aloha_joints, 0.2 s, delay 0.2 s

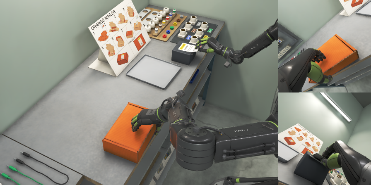R joints 66 77 -116 90 -77 -61 166, 526 -472 912, 88 -1 -47, 47 0 88, 0, tips 15 41 123, 21 52 125, 4 53 125, -12 50 122, -27 50 109. L joints 104 47 -124 115 43 -56 90, 514 191 914, 7 0 -100, -100 -1 -7, 63, tips 15 -8 125, 21 -86 125, 4 -87 125, -12 -86 122, -27 -88 109. Torso joints 424. Base. Camera 194 876 1797, 34 -66 -67, -89 -46 0
[1.816, 0.813, -2.161, 2.001, 0.746, -0.971, 1.573, 0.66, 0.015, -0.008, 0.125, 0.021, -0.086, 0.125, 0.004, -0.087, 0.125, -0.012, -0.086, 0.122, -0.027, -0.088, 0.109, 1.148, 1.344, -2.026, 1.571, -1.342, -1.057, 2.898, 0.00, 0.015, 0.041, 0.123, 0.021, 0.052, 0.125, 0.004, 0.053, 0.125, -0.012, 0.050, 0.122, -0.027, 0.050, 0.109, 0.424, 0.000, 0.000, 0.000]

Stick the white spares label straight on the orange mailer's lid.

[1.849, 0.896, -2.156, 1.868, 0.994, -0.699, 1.043, 0.56, 0.015, -0.013, 0.125, 0.021, -0.081, 0.125, 0.004, -0.082, 0.125, -0.012, -0.082, 0.122, -0.027, -0.084, 0.109, 1.254, 1.459, -1.954, 1.706, -1.304, -0.887, 2.820, 0.00, 0.017, 0.055, 0.117, 0.021, 0.045, 0.122, 0.005, 0.047, 0.123, -0.012, 0.047, 0.120, -0.027, 0.050, 0.109, 0.424, 0.000, 0.000, 0.000]
